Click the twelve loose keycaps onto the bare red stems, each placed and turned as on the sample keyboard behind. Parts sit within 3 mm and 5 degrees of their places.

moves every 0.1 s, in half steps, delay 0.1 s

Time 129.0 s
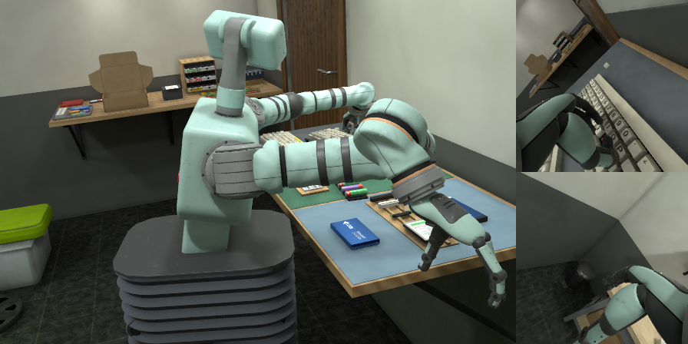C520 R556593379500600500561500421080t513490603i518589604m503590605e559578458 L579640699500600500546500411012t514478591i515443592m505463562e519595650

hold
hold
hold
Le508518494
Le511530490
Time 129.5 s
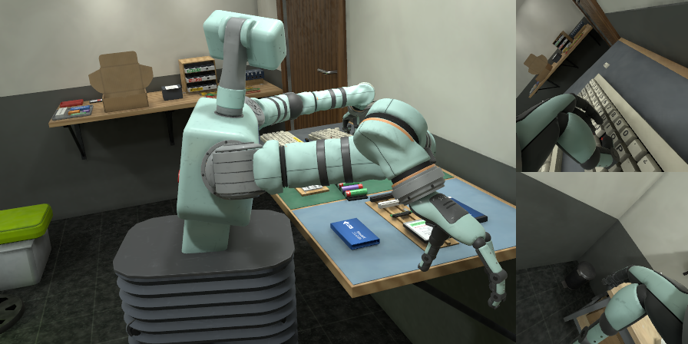C520 R556593379500600500561500421080t513490603i518589604m503590605e559578458 L578640699500600500545500411012t514478591i515443592m505463562e518595650

Le512532487
L496496497500500500500e512528487
Le511518490
hold
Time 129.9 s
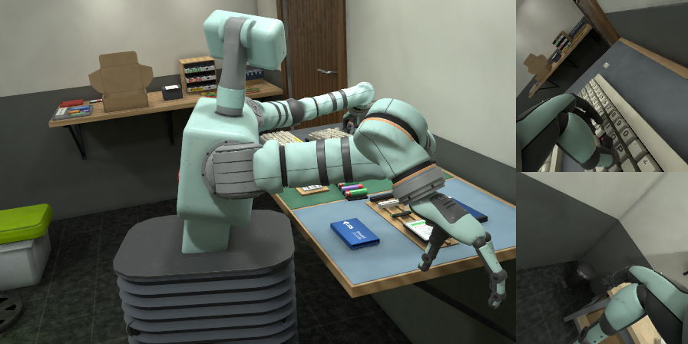C520 R556593379500600500561500421080t513490603i518589604m503590605e559578458 L579640699500600500546500411012t514478591i515443592m505463562e519601649

hold
hold
L475478499500502500500
L448462504
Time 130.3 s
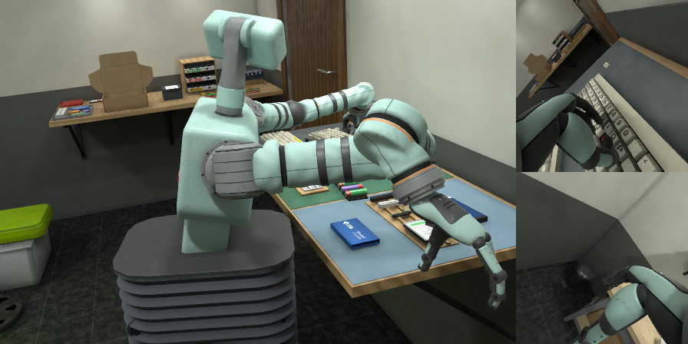C520 R556593379500600500561500421080t513490603i518589604m503590605e559578458 L577639699500600500545500411012t514478591i515443592m505463562e517602650

L419468508500502500500
L400482510500504500500
L392490512500504500500
L392494512498504501500
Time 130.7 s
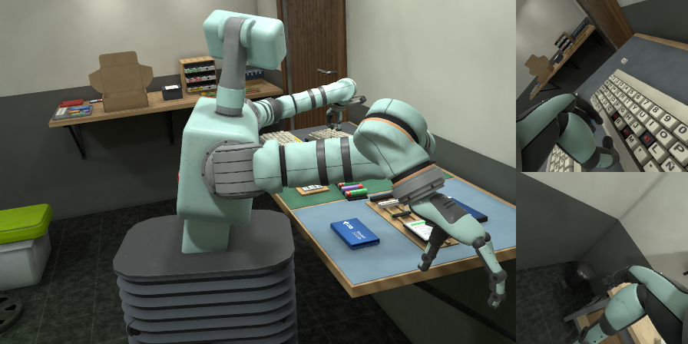C520 R556593379500600500561500421080t513490603i518589604m503590605e559578458 L560635701501600501543500410012t514478591i515443592m505463562e501600657

L395496515498504501500e398476516
L397496518498504501500e404498506
L395496524498504501500e410514499
L396496528499504503500e415524492
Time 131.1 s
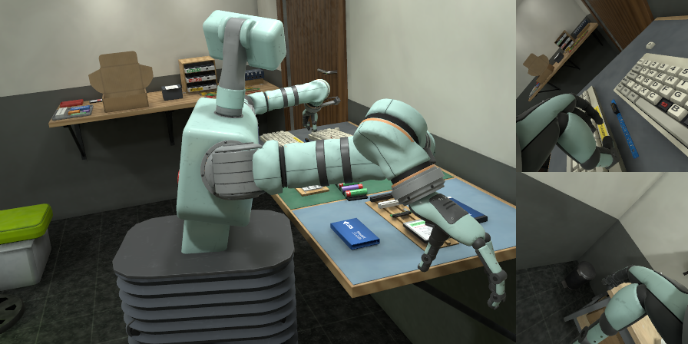C520 R556593379500600500561500421080t513490603i518589604m503590605e559578458 L538635705501600500540499408012t514478591i515443592m505463562e477595661

L396496533501504502500e423534485
L398496538501504502500e430532482
L400498542501504502500
L405498546501504502500
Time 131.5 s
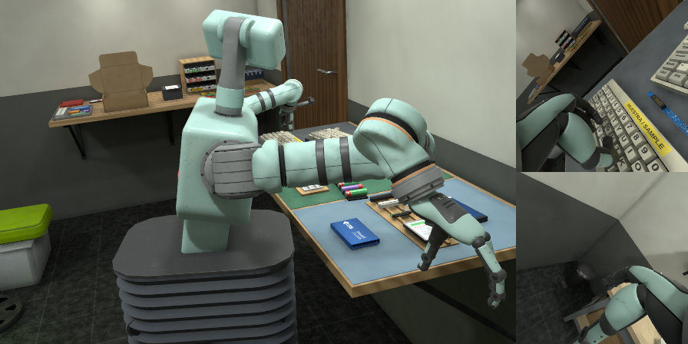C520 R556593379500600500561500421080t513490603i518589604m503590605e559578458 L513635714501600499536499407012t514478591i515443592m505463562e456603657

L409496551501504502500
L408498553501504502500
L410498557500504500500
L414498560502504499500
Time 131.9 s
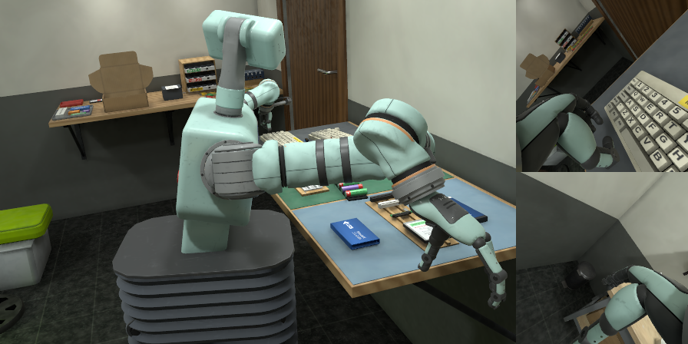C520 R556593379500600500561500421080t513490603i518589604m503590605e559578458 L495635725500600499533499406012t514478591i515443592m505463562e449605654

L416498560503504501500
L417500562503504501500
L425508560
L437520552503502501500
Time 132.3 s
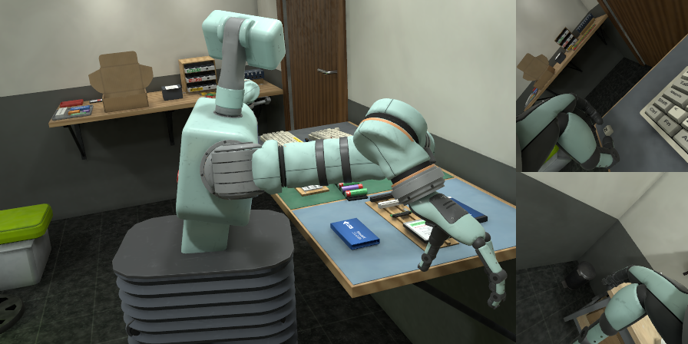C520 R556593379500600500561500421080t513490603i518589604m503590605e559578458 L475636740500600499530499405012t514478591i515443592m505463562e447604653

L459526534503504501500
L477526516
L489514505
L497502499500500500500
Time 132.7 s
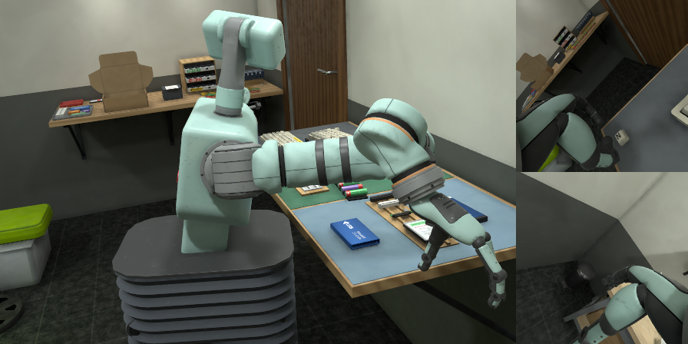C520 R556593379500600500561500421080t513490603i518589604m503590605e559578458 L469642746500600500529500404012t514478591i515443592m505463562e448604654

hold
L499496498
L500500500
L500510500
L500522500502502499500
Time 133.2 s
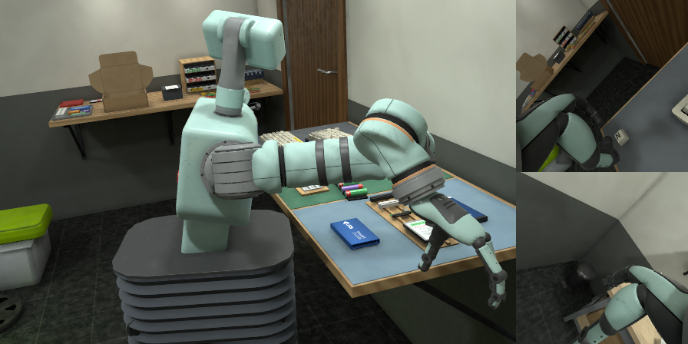C520 R556593379500600500561500421080t513490603i518589604m503590605e559578458 L469642746500600500528500404012t514478591i515443592m505463562e449604654

L498528501
L497528499t500499500i500503500
L499520498t500497500i500505500
L499510498i500505500
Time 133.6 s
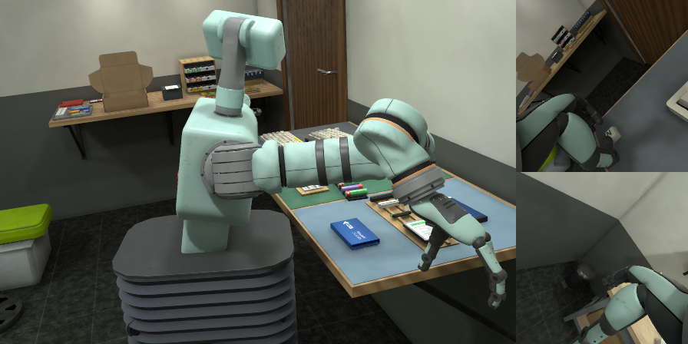C520 R556593379500600500561500421080t513490603i518589604m503590605e559578458 L469648746500600500528500404012t514478591i515443592m505463562e449607654

L497502499t501497500i501505500
L497498499t501497500i501506500
Li501506500
Lt500497500i500506500
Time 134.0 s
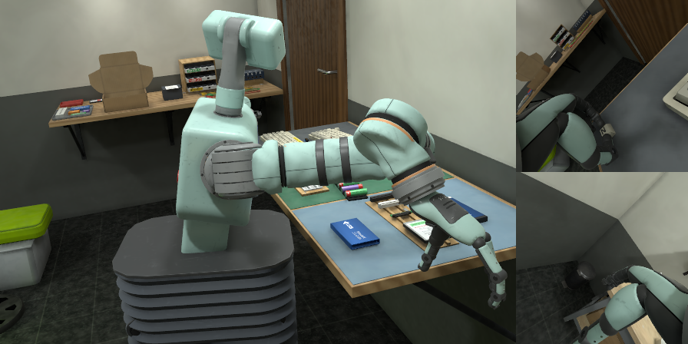C520 R556593379500600500561500421080t513490603i518589604m503590605e559578458 L470650746500600500528500404006t515475591i515449592m505463562e450608653

Lt500500499i500502498
Lt500498498i501503497m500500497
Li501503497
Lt501495498i501505498
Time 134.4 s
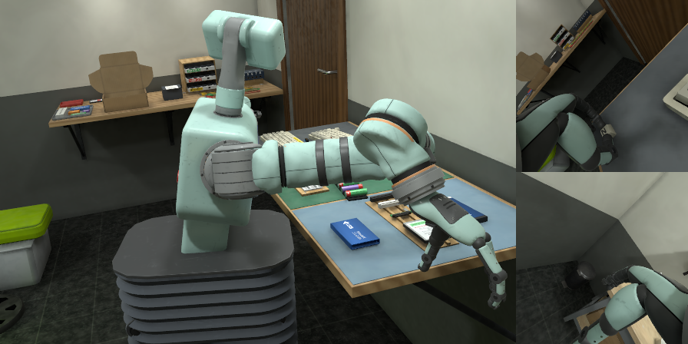C520 R556593379500600500561500421080t513490603i518589604m503590605e559578458 L470650746500600500528500404005t515475591i515451592m505463562e450608653

Lt500495498m500500497
hold
L499496498m500500497
L499486498
